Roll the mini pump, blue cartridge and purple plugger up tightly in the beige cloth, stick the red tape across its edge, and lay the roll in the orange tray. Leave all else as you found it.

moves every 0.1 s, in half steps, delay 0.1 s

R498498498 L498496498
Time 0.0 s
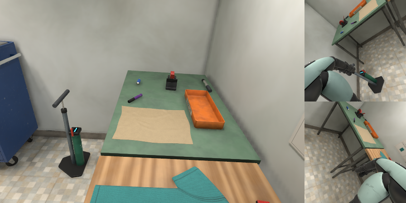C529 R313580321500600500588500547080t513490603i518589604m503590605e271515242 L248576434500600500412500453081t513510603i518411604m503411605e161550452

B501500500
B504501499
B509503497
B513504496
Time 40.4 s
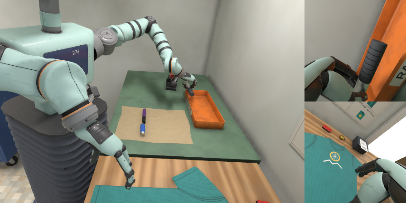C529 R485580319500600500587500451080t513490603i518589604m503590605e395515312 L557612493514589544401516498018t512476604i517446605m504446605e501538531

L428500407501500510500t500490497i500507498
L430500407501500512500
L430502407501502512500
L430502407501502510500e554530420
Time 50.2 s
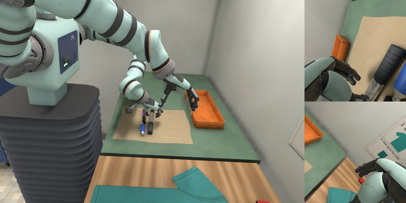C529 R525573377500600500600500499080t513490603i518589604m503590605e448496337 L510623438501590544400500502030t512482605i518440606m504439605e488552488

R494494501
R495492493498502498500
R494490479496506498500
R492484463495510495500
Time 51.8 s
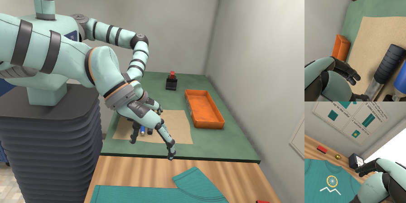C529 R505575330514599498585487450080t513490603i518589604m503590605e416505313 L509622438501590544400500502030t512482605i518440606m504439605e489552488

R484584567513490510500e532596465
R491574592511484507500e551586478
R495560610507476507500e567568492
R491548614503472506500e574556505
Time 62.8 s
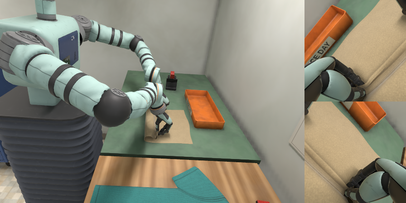C529 R518631417472596500596528500000t514532604i518544605m504542605e480562350 L518631458473596500404473501000t513468604i518457605m503457605e482561526

R504496500m499512500e504494504 L504498500i499489500m501490500
R504494500t499499501i500502500m499502500 L504494500t500502500i499498500m501497500
R504484498500500496500t500496500i500506500m500504500 L504482500500500496500t500505500i499495500m501494500
R504470498501500490500t500491500i500509500m500509500 L504468500499500492500t500510500i500491500m500490500
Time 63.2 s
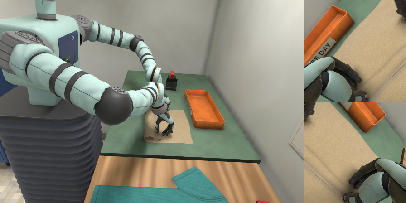C529 R520630417472596500596528500016t512525605i518554606m503554605e481560351 L520630458473596500404473501017t513475604i517445605m504446605e482561525

R510458501500500486500t500489500i500510500m500510500 L510458499500500486500t500510500i500491500m500490500
R522454501500500484500m500507500 L522456499500500484500
R544470499500500482500 L544470499500500484500
R564488499500500482500 L564488499500500482500
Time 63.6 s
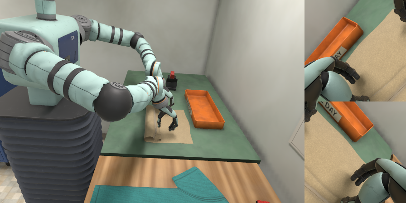C529 R524622417483599500599517500036t512515605i518564605m503564605e481557349 L525622458484599500401484501036t513485604i517436605m504436605e482557527

R575498499500502484500 L575498499500500482500
R574504501500500484500 L575504499500500484500
R556504501500500486500 L556504501500500486500e507506477
R534500500499500490500 L534500500499500490500
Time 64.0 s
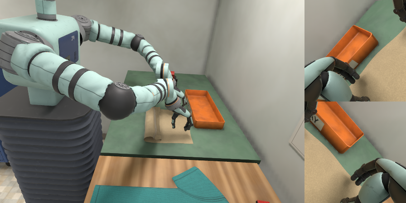C529 R541623417495600500600505499038t512514605i518565605m503564605e482559354 L541623458495600500400495501037t513486604i517436605m504435605e483559522

R514498500 L514496500
hold
R498496500 L500498500500500498500
hold
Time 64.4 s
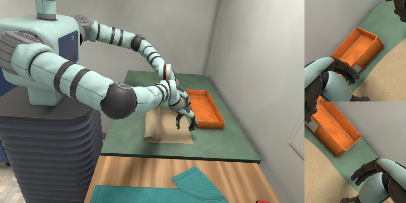C529 R544623417498600499600502499038t512514605i518565605m503564605e483559355 L545623458498600500400498501037t513486604i517436605m504435605e484559520

L498498500
R498500500 L498498502
R500510500 L500510500
R504522500 L502522500
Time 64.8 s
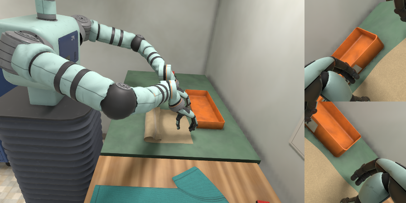C529 R545623417498600500600502499038t512514605i518565605m503564605e483560355 L545623458499600500400499501037t513486604i517436605m504435605e484559520

R506530499 L504528500
R504530500 L504530500
R500524500 L502526500
R498518500 L498518500
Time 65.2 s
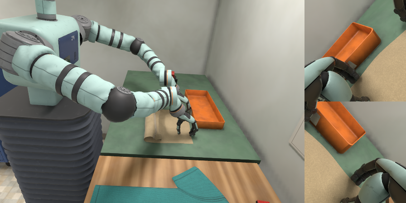C529 R546630417498600499600502499038t512514605i518565605m503564605e482563358 L546630458498600500400498501037t513486604i517436605m504435605e484563518

R496508500 L496508500
R496504500t500505500i500497500m500498500 Lt500498500i500502500m500502500
R496504500t500507500i500495500m500495500e502498504 L496502500t500495500i500504500m500504500
R494504499e502496502 L496502500
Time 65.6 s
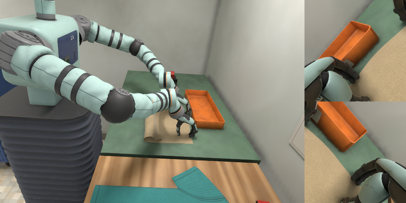C529 R546631417499600500600501499035t512516605i518564605m503563605e482565358 L546632458499600500400499501036t513485604i517436605m504436605e483564517

R494504499t500506500i500495500m500495500 L494502501i500504500m500504500
R492504501t500506499i500495500m500496500 L492502501t500497500i500504500m500504500
R490504501i500495500m500495500 L492502501m500504501
R492504499t500505500i500495500m500496500 L492502501t500497501i501504501m500504501
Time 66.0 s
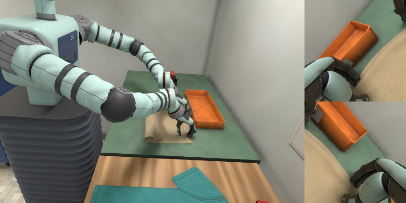C529 R545632417499600500600501499022t512523605i518559605m503557605e482564358 L545632458499600500400499501027t513480604i517440605m504441605e483564518

R492504499i500495500m500496500 L492502501m500504500
R492504499t500503500i500495500m500496500 L492502501t500496500i500505500m500505500
R492504499t500504500i500495500m500496500 Lt500495500i500506500m500505500
R490504499t500504500i500496500m500496500 L492504499t500495500i500506500m500505500
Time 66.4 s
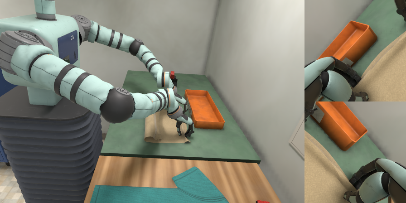C529 R544632417499600500600501499012t512528604i518553605m503552605e482564357 L544632458499600500400499501018t513477605i518445606m504447605e483565519

R490504499t500504500i500496500m500496500 L492502499t500495500i500506500m500505500
R492504499t500504500i500496500m500496500 L492502501t500495500i500506500m500505500
R492504499t500504500i500496500m500496500 L492502501t500495500i500506500m500505500
R492504499t500504500i500496500m500496500 L492502501t500495500i500506500m500505500
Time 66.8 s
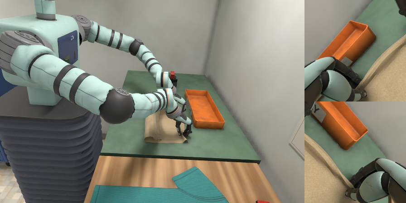C529 R543632417498600500600502499001t512533604i518547605m503547605e482564357 L543632458499600500400499501006t513471605i518452606m504453605e483565519

Rt500504500i500496500m500496500 Lt500495500i500506500m500505500
Rt500505500i500495500m500495500 Lt500494500i500506499m500505500
Rt500504500i500501500m500495500 Lt500493500i500506498m500505500
Rt500501499m500494499 Lt500494498m500502499
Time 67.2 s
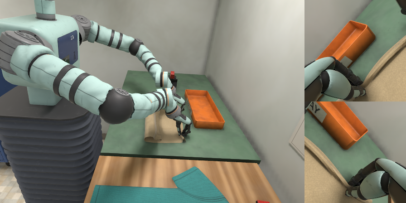C529 R542631417498600500600502499000t512534606i518545606m503544606e482564356 L542632458499600500400499501000t513468606i518456606m504458606e482565520

Rt501508497i500494498m500498498 L498504500t501485494i498512495m500505497
R496502500t501516494i499489496m501496497 L498502500t502476490i497517492m501509495
R494490499t502523490i499485494m501494496 L494490501t502473489i497518491m501509496
R492476499500500502500t503524490i498485494 L492476501500500502500
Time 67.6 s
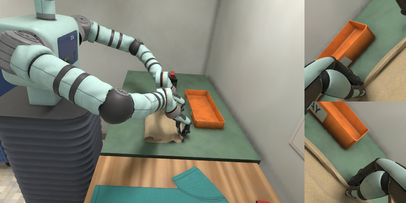C529 R542631417498600499600502499000t513535605i518545606m503543605e482564356 L542631458499600500400499501000t513468606i518458606m506459605e483565519

R490466499500500502500m501493496 L492466501i497517492
R490466499500500502500i494489495 L490466501502500502500
R492478499 L492476501
L496490502
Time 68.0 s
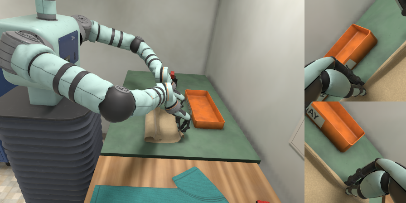C529 R540625417497600499600503499000t514536605i523542605m504543605e482561354 L541626458497600500400497501000t513468606i519458605m507459606e483562521

hold
hold
hold
hold
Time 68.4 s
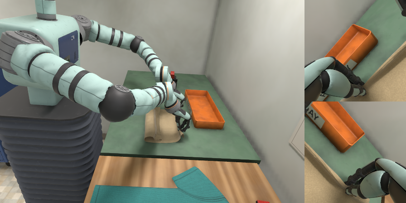C529 R540625417496600499600504499000t514536605i523542605m504543605e482561354 L541625458497600500400497501000t513468606i519458605m507459606e483561521

R482482498 L482482502e501486508
R466464500500500502500 L466466502
R448450500 L448450500500500502500
R432440500502500504500e497462471 L432440500499500506500
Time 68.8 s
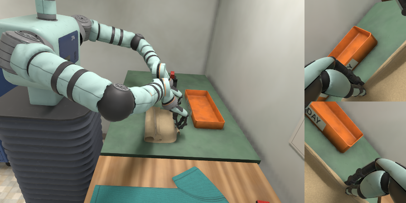C529 R536620417496600499600504499000t514536605i523542605m504543605e482559352 L536621458497600500400497501000t513468606i519458605m507459606e483558524

R421442501501500508500 L421440501499500510500
R415450500498500514500 L415450502500500514500
R409464500500500518500 L411464502502500516500
R407480499500500520500 L407480501502500518500
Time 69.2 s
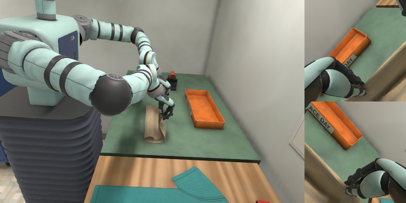C529 R518609417490599500599510499000t514536605i523542605m504543605e481551346 L518609458490599500401490501000t513468606i519458605m507459606e482551530

R409500500499500522500 L409500500501500522500
R415518500499500524500 L415518500501500524500
R430532500499500522500 L429532502499500522500
R443540501500500518500 L445540502500500518500
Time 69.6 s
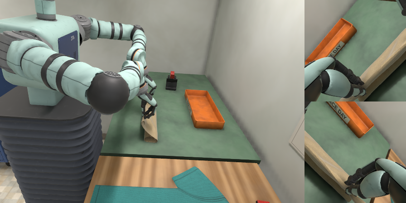C529 R499611417475597500597525499000t514536605i523542605m504543605e480548344 L499611458475597500403475501000t513468606i519458605m507459606e481549532

R458546501500500516500 L458546501500500514500
R470550501501500512500 L470548501501500512500
R480550500499500510500 L480550500501500510500
R488548499499500508500 L488548499499500506500
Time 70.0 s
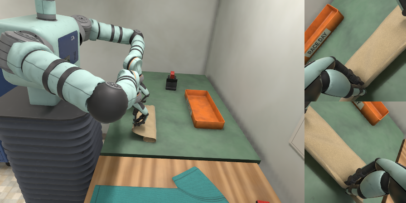C529 R491622417465594500594535499000t514536605i523542605m504543605e479555344 L491622458465594500406465500000t513468606i519458605m507459606e480555532

R494540499 L494538501500500504500
R496528500t501522490 L494528501t502473489
R494514499t500514494i494493497m499497498 L494514499t501481493i498510495m497504497
R490504499t499499498i494503499m499505499 L490504499t500496497i499497499m497495499
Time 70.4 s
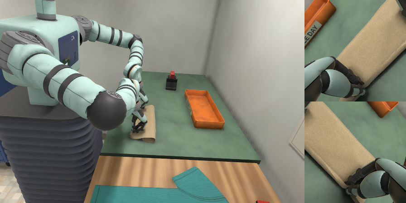C529 R490630417462593500593538499000t514536605i523542605m504543605e478561345 L490630458463593500407463500000t513468606i518458606m507459606e479561531

R488498499t499489500i496512501m500511500 L488498501t499507498i499489500m498488499
R486498500t500487500i498511500m500511501 L488498501t500510499i500487501m499487500
R478498501t500488500i499509500 L480498502t500510500i500490500m499490500
R468498500t500495500i499503499m500503500 L468496500t500505500i500496499m500496500
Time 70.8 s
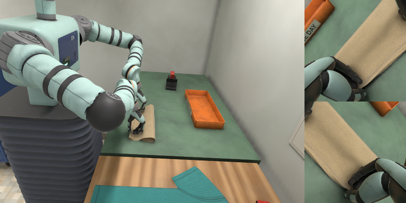C529 R487630417462593500593538499014t513527605i518553606m503554605e478561345 L488630458463593500407463500014t513474604i518446606m504447605e479562531

R464496500 L462496500t500501500i500500499m500499500
R460496501 L460498499
R458496501 L458496499
R462492502500500498500 L462490500500500498500
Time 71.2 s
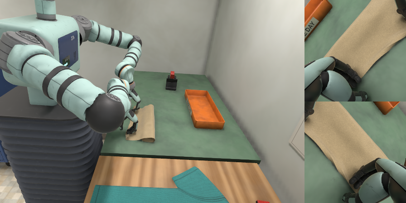C529 R479630417463593500593537499019t513524605i518555605m503555605e477562345 L479630458463593500407463500019t513476604i518445605m503445605e478563531

R476470499499500490500 L476470501499500490500
R494448499500500480500t500497500i500503500m500503500 L492450501500500480500t500503500i500497500m500497500
R518448500500500468500t500491500i500509500m500508500 L518448500500500468500t500509500i500491500m500491500
R542458499499500458500t500486500i500514500m500513500 L544458499501500458500t500514500i500486500m500486500
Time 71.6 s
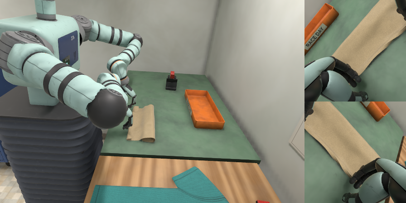C529 R476623417474597500597526499022t513522605i518557605m503557605e478559345 L477623459474597500403474501022t513478604i518444605m503443605e480560531

R563470497498500451500t500483500i500516500m500516500 L562472501502500452500t500517500i500484500m500484500
R571480496498500449500t500487500i500512500m500513500 L570480502500500450500t500513500i500488500m500488500
R559486497499500456500 L560484503499500456500i500493500
R543490497500500468500 L542488503500500468500
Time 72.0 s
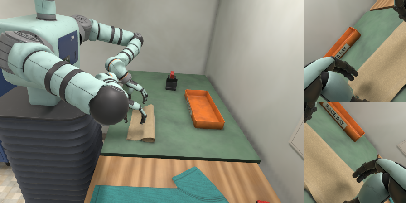C529 R491617417509600499600491499056t513505605i518574605m503574605e480558346 L492617459510600500400510501056t513495605i518426605m503426605e480558530

R522494499500500482500 L520494500500500482500
hold
hold
hold
